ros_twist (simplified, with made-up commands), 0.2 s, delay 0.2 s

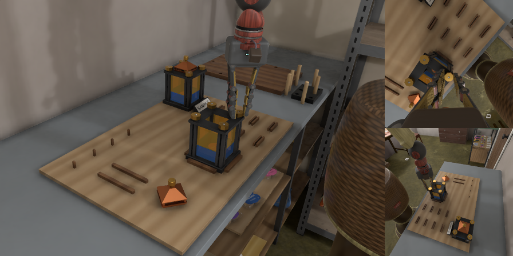R 402 198 159, 0 0 -100, -66 -75 0, 23. Camera -21 871 546, 56 -66 -50, -74 -67 5

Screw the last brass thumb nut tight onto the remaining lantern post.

twist: {linear: {x: 0.000, y: 0.000, z: 0.000}, angular: {x: 0.00, y: 0.00, z: -1.96}}
gripper: {position: 0.016}
